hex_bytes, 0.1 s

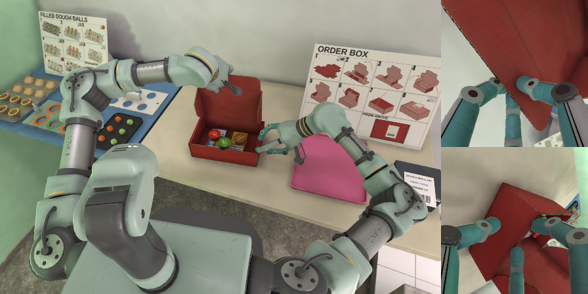R 88 717 608, -70 69 19, -67 -72 17, 43, tips 0 -28 146, 24 18 147, -24 18 147. L -39 513 733, 19 64 74, -16 77 -62, 3, tips 0 12 146, 6 -6 147, -6 -6 147. Base. Camera 1593, -6 76 65, 100 8 0

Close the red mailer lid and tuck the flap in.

800800800800800800CE88008008008008008008008008007FB84C7EA8E07FF802FFF800800800800800800800800800800800800
